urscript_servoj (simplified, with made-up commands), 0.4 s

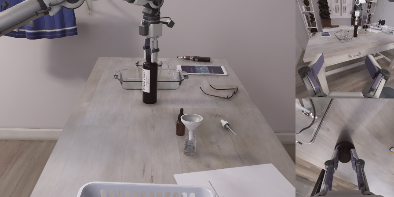R joints 119 10 42 -5 -77 172, 712 -356 1067, 0 0 -100, 1 -100 0, 29. L joints 167 88 109 6 -42 75, 501 363 1089, 48 -88 -7, -88 -48 -2, 96. Torso joints 657. Camera -125 -1372 1452, 58 71 -39, 78 -63 1
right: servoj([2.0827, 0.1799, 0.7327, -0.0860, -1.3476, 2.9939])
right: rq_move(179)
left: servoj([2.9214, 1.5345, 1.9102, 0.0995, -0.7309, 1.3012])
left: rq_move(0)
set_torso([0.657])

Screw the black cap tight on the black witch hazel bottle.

right: servoj([2.0844, 0.1823, 0.7460, -0.0828, -1.3428, 3.0043])
right: rq_move(255)
left: servoj([2.8820, 1.4857, 1.9092, 0.1901, -0.7373, 1.2233])
set_torso([0.656])
